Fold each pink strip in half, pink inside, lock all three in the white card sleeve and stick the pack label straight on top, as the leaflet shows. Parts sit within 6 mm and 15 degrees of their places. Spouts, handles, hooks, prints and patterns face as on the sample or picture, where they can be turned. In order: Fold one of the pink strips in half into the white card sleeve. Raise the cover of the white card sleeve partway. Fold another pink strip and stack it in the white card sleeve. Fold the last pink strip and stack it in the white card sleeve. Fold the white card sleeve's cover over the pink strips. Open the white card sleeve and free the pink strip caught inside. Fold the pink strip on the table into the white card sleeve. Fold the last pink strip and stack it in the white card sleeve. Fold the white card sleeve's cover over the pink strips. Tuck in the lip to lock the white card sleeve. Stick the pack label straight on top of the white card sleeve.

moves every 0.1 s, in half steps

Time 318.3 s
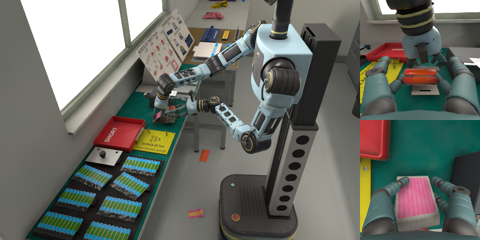C537 R465710545476595522512481597040t518472632i519528631m481528631r481473631e540661579 L483696537403516516516502599112t519566631i519434631m481469632r481533632e569685459

Rm500492499r500505500 L502484499501500504500
L502486499
L502488499
L502488499499500502500
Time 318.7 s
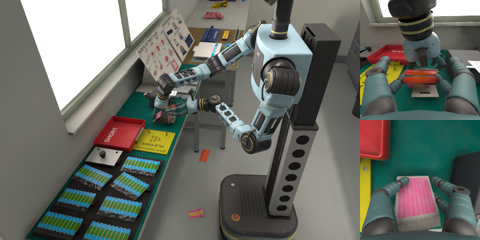C537 R465710545476595522512481597040t518472631i519528631m481528631r481472631e540661578 L483694537402515516517502599112t519566631i519434631m481469632r481533632e569685459

Rt500499500
L502494499499500502500
Rm500491499 L502498499
hold
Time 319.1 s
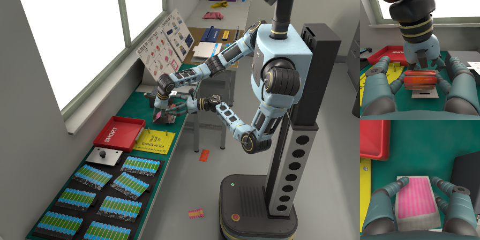C537 R465710545476595522512481597040t518472631i519528631m481528631r481472631e540661578 L483693537402514516516503599112t519566631i519434631m481469632r481533632e569685459

hold
hold
Rt500499500
hold
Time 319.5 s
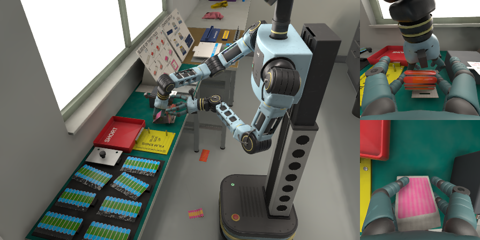C537 R465710545476595522512481597040t518472631i519528631m481528631r481472631e540661578 L483693537402514516517503599112t519566631i519434631m481469632r481533632e570685459

hold
Rm500491498
hold
hold
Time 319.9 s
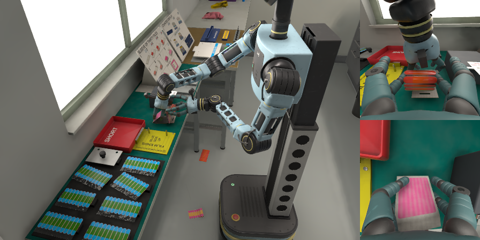C537 R465710545476595522512481597041t519472631i519528631m481528631r481472631e540661578 L483693537402514516517503599112t519566631i519434631m481469632r481533632e569685459

hold
Rr500505499
hold
hold
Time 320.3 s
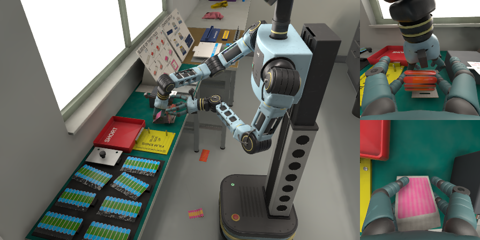C537 R465710545476595522512481597041t519471631i519528631m481528631r481472631e540661578 L483693537402514516517503599112t519566631i519434631m481469632r481533632e569685459

hold
Rr500505500
Rt501500500
hold
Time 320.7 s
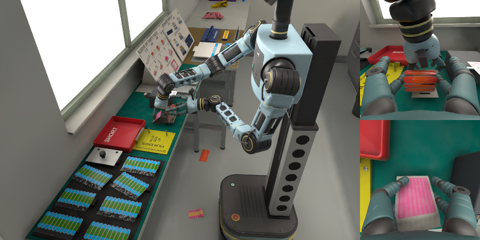C537 R465710545476595522512481597041t519471631i519528631m481528631r481472631e540661578 L483693537402514516517503599112t519566631i519434631m481469632r481533632e570685459

Rm500492498
hold
Rt499500500
hold
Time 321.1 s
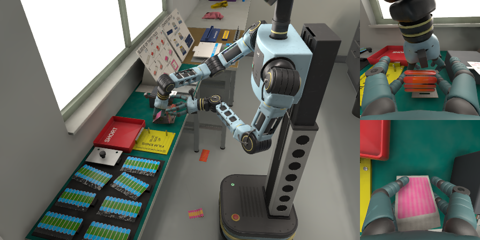C537 R465710545476595522512481597041t519472631i519528631m481528631r481471631e540661579 L483693537402514516517503599112t519566631i519434631m481469632r481533632e570685459

hold
Rm500493499r500506500
Rt499501500
hold
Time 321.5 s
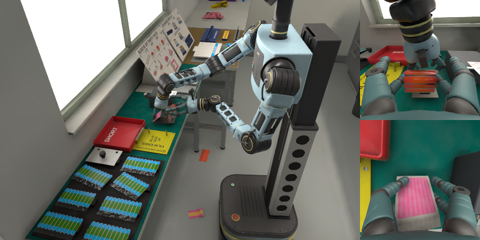C537 R465710545476595522512481597040t519472631i519528631m481528631r481472631e540661579 L483693537402514516516503599112t519566631i519434631m481469632r481533632e570685459

hold
hold
hold
hold
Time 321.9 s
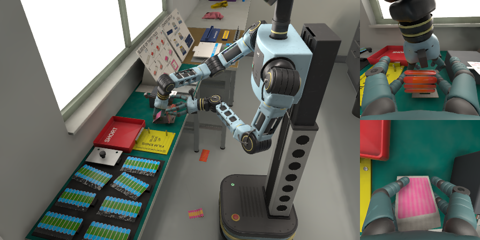C537 R465710545476595522512481597040t518472631i519528631m481528631r481472631e540661579 L483693537402514516516503599112t519566631i519434631m481469632r481533632e570685459

hold
hold
hold
hold
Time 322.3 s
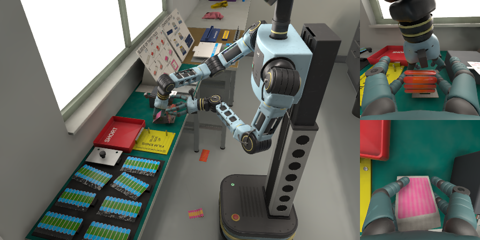C537 R465710545476595522512481597040t518472631i519528631m481528631r481472631e540661579 L483693537402514516516503599112t519566631i519434631m481469632r481533632e570685459

hold
Rt500499500
hold
hold
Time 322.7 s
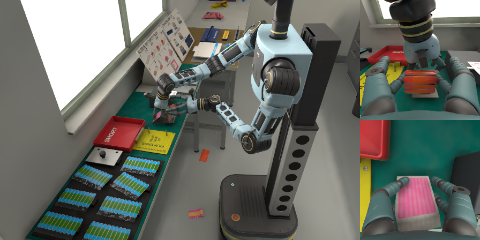C537 R465710545476595522512481597040t519472631i519528631m481528631r481472631e540661579 L483693537402514516516503599112t519566631i519434631m481469632r481533632e570685459

Rr500507499
hold
Rm500492499
Rr500506500
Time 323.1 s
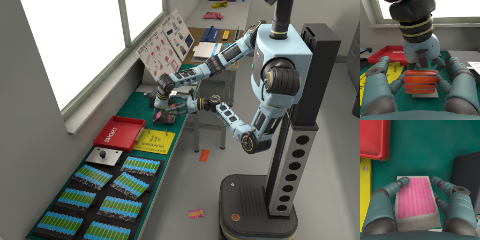C537 R465710545476595522512481597040t519472631i519528631m481528631r481473631e540661578 L483693537402514516516503599112t519566631i519434631m481469632r481533632e570685459

Rt500499501
hold
Rm500492499
hold
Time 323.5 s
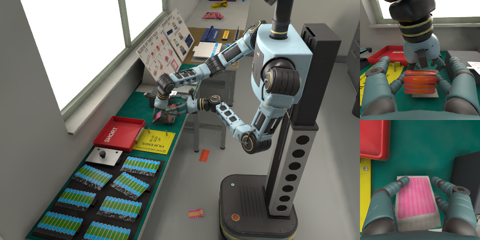C537 R465710545476595522512481597040t519472632i519528631m481528631r481472631e540661578 L483693537402514516516503599112t519566631i519434631m481469632r481533632e570685459

hold
hold
hold
hold
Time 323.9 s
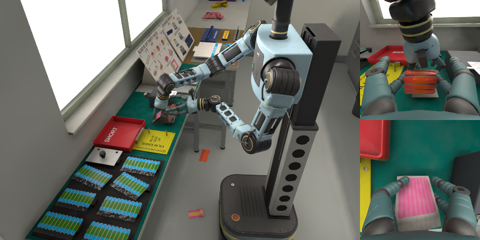C537 R465710545476595522512481597040t519472632i519528631m481529631r481472631e540661578 L483693537402514516516503599112t519566631i519434631m481469632r481533632e570685459

Rt499499499
Rr500505499
hold
Rt500499500m500491499
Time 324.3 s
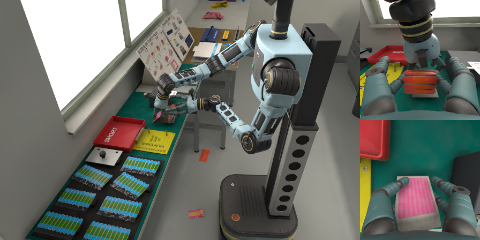C537 R465710545476595522512481597040t518472631i519528631m481528631r481472631e540661578 L483693537402514516516503599112t519566631i519434631m481469632r481533632e570685459

hold
Rr500505500
hold
hold
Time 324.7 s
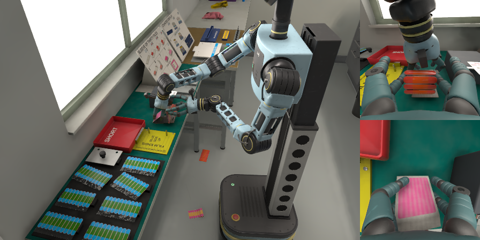C537 R465710545476595522512481597040t518472631i519528631m481528631r481472631e540661578 L483693537402514516517503599112t519566631i519434631m481469632r481533632e570685459

Rr500505500
Rm500492498
Rt500499501
L503498497
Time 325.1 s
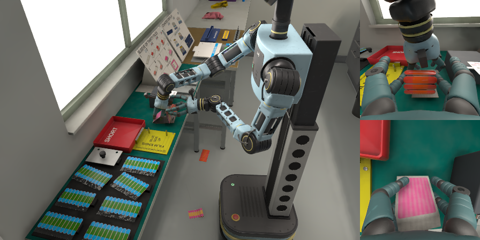C537 R465710545476595522512481597040t518472631i519528631m481528631r481472631e540661578 L483693537402514516517503599112t519566631i519434631m481469632r481533632e570685459

hold
L504500495
L504500495
L504500493
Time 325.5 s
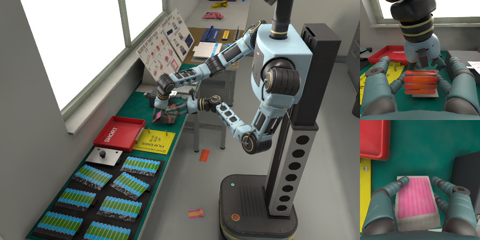C537 R465710545476595522512481597040t519472631i519528631m481528631r481472631e540661578 L483693537402514516517503599112t519566631i519434631m481469632r481534632e570685459

L506500494
Le494500492
L504500493
L504498493
